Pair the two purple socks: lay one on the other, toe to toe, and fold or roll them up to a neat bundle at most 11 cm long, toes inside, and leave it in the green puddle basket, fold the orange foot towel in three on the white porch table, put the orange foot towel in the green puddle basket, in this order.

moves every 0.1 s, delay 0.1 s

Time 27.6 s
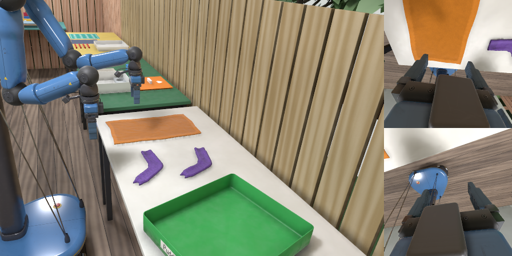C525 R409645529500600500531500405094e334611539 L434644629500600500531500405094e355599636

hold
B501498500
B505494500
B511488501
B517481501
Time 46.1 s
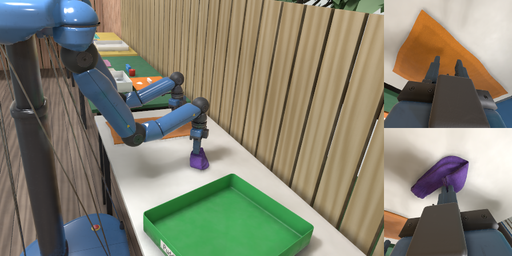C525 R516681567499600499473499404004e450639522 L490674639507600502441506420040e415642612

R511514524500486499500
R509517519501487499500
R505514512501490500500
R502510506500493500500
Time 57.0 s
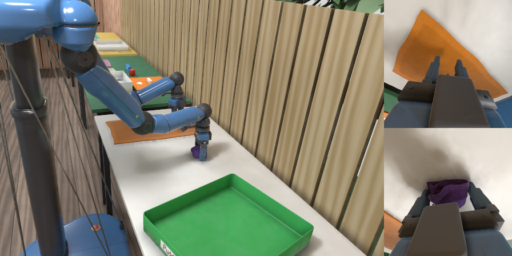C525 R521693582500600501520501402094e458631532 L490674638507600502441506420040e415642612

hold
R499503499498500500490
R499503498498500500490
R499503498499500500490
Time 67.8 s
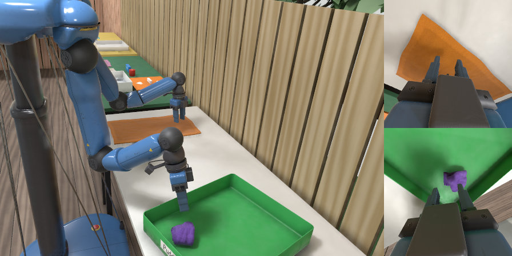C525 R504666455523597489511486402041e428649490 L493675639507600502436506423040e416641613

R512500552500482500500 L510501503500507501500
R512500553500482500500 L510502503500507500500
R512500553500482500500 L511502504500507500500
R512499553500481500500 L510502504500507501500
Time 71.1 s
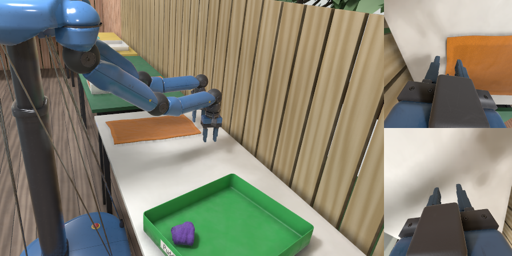C525 R531680600500600501597500524041e470615550 L517679656500600501403501476040e442618629

B516546546
B513539539
B508525525
hold
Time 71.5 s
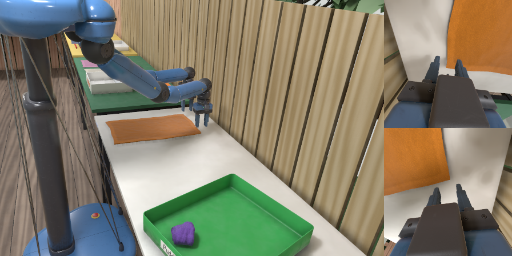C525 R521681644500600499593500537041e468615583 L499682698501600499407500463040e429618658

hold
hold
hold
hold
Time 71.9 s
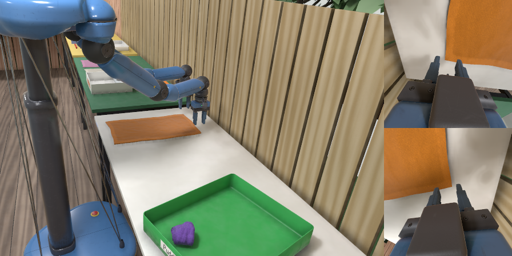C525 R520680645500600500592500538041e467615586 L497680699501600500407501462040e427618660

hold
hold
hold
hold
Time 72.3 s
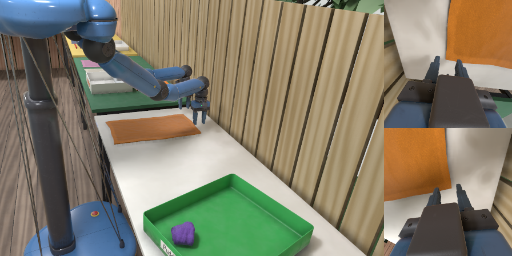C525 R519680647500600499592500539041e467615587 L497681701501600500408500462040e427618661

hold
R500505499 L499505500500498500500
R499511499 L497511501500497500500
R498517498 L496517501500497501500
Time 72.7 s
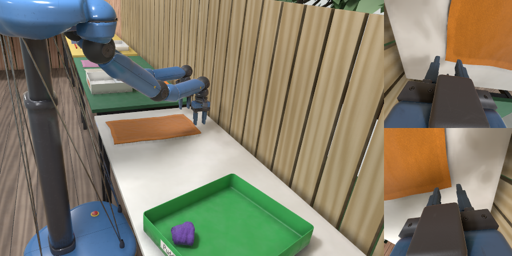C525 R520680646500600500592500539041e467615586 L497680700501600500408501462040e427618660

R499520497501500500500 L497520500500496501500
R500520498 L499520499
R500518499501500499500 L500518499
R500513500 L500513500
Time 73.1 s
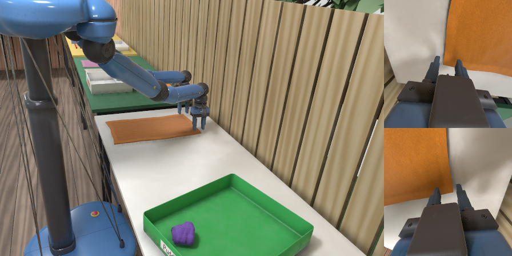C525 R519690645500600501592500539041e467615586 L496689700500600500410500457040e428617661

R499509500 L500508500
L500503500
hold
L500503500
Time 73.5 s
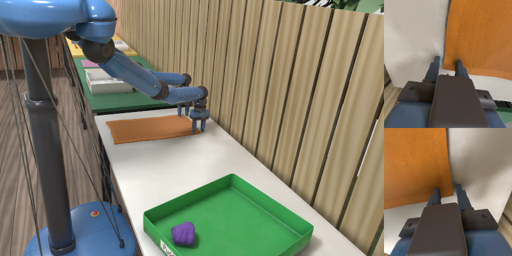C525 R519693645501600501592499539040e467614587 L496693700500600500410500457040e429615662

hold
R500503500500500500460 L500503500500500500460
hold
hold
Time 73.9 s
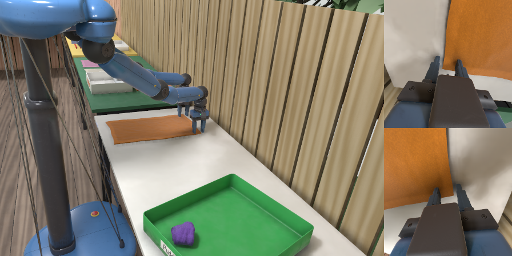C525 R519693645501600501592499539041e468614587 L496693700500600500410500457040e429615662

hold
hold
hold
hold
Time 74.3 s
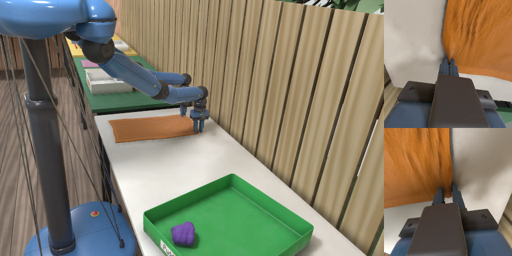C525 R519693645501600501592499539016e468614587 L496693700500600500410500457005e429615662

hold
R501502500 L500502500
R500497500 L499497500
R499490499 L497490499
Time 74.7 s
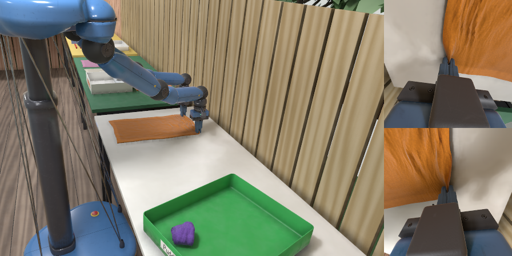C525 R519693645501600501592499539005e467614587 L496693700500600500410500457005e429615662

R494479497499500501500 L493479498
R488469495 L489469495
R482467493 L483466492500501500500
R477468490 L477469490
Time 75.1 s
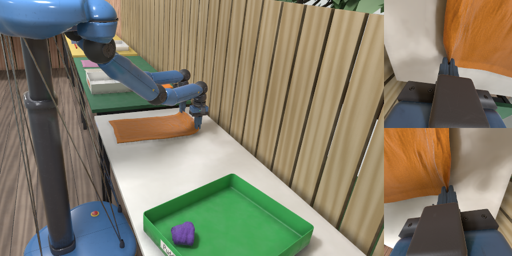C525 R518686645500600501592500539005e464620584 L494686699500600500410500457005e424622659

R473473489 L473474489500501499500
R470478488 L470478488501501498500
R467483487501500499500 L468483487502501496500
R466487486504500497500 L467488486504500494500
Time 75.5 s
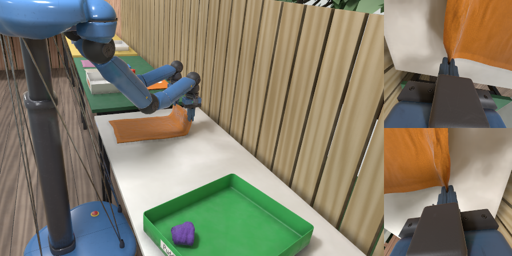C525 R505672639501600501592499539005e456629578 L482672694502600501409503458005e414632654

R465492485506500496500 L465492485504500493500
R463496485507500496500 L464496484504501493500
R464501486506500497500 L465501485504501495500
R464505486504500498500 L465505485503501497500
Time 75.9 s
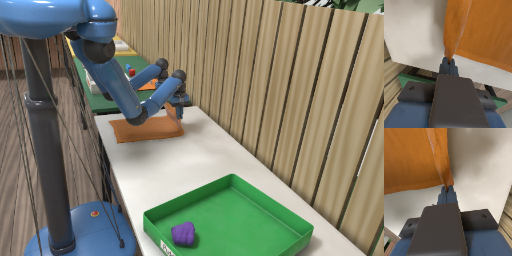C525 R490668633507599510592490538005e444640567 L467668687513599507410515459005e397643645

R465510486501500500500 L465510486
R466515487499500502500 L466515486499501502500
R468521488496500503500 L469521487497501505500
R472526489494500504500 L473526488496500506500
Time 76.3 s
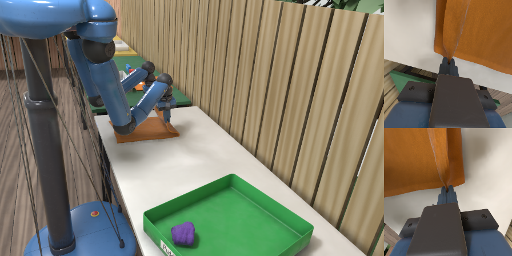C525 R474673627507599512592489538005e433646556 L452673680515598509410517461005e382649636

R478530491493499504500 L479530491496500507500
R484530493494499504500 L484530493495501508500
R490524496496500503500 L490524496496501507500
R495516498497500502500 L495516498497501505500
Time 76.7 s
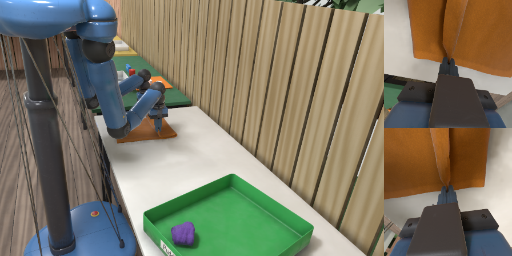C525 R464685622502600503592497539005e429648552 L442685676504600503408505461005e376650632

R498507499 L498507499
hold
R500500500
L500501500
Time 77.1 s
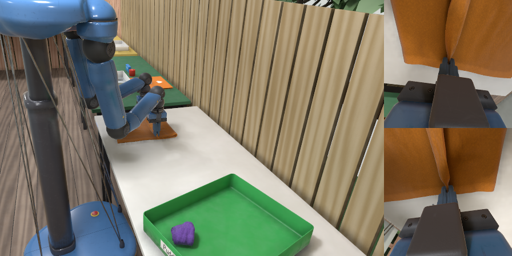C525 R463689622500600500592500539005e429648552 L440689676500600500408500462005e376650633

hold
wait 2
R500499501
hold
R500500501
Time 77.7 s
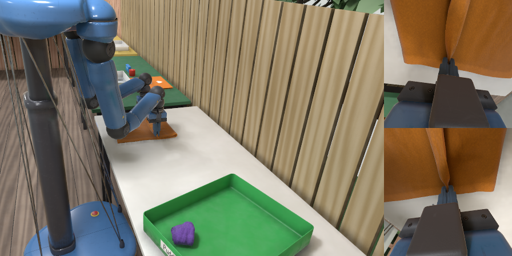C525 R463689622500600500592500539005e429648552 L440689676500600500408500461005e376650633

hold
hold
R500500500500500500535 L499500499500500500535
R499499499
R497499499 L498500499
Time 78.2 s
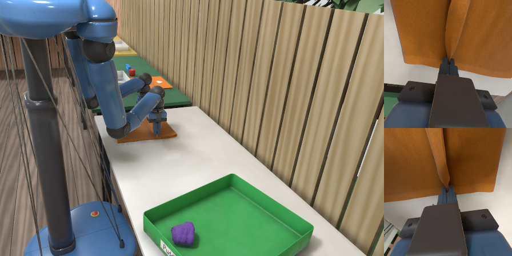C525 R463689622500600500592500539005e429648552 L440689675500600500408500461005e376650632

R496499499 L496499499
R496498498 L495498499
R495497497 L496497498
R494493497502500499500 L495492497501500498500
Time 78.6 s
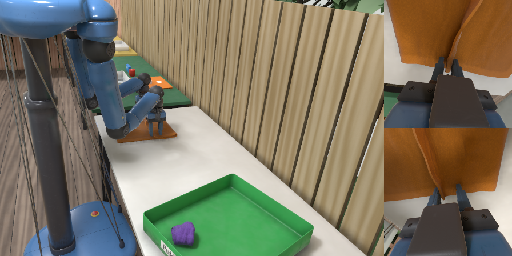C525 R461689621500600500592500539040e428648551 L439689675500600500408500461029e375650632

R491487496504500498500 L491487496503500496500
R483483491505500498500 L483483491504500495500
R475483485505500499500 L475483485503500496500
R465489479504500499500 L465489478502500497500
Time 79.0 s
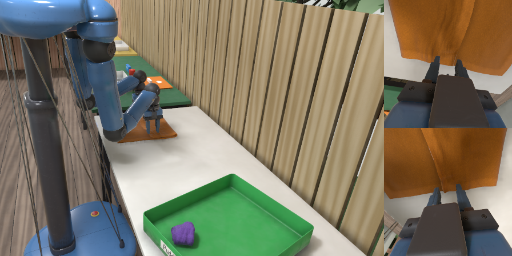C525 R457684619502600505592496539040e425650546 L434684673505600504408506462040e369651628

R459496474503500500500 L458496474
R458500473 L457500473499499502500
R460501475499500501500 L460501475498499503500
R470501482 L470501482498500503500
